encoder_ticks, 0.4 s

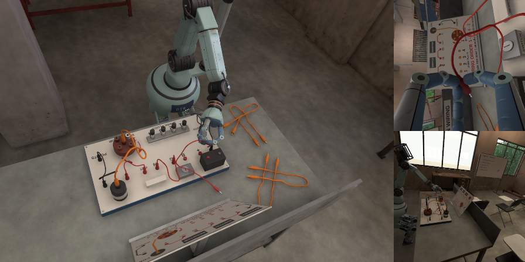R joints -1 0 125 -120 42 -17, 534 -139 204, 76 -57 -32, -2 47 -88, 6, tips 0 -8 130, 13 9 132, -10 2 130. Torso joints 128. Base. Camera 1017 -499 1047, -52 33 -79, 42 90 10
2040,2052,3468,685,2526,1850,6,0,-8,130,13,9,132,-10,2,130,128,0,0,2048

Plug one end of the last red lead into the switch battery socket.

2126,2080,3563,483,2523,1694,0,0,-4,128,3,2,125,-2,2,125,128,0,0,2048
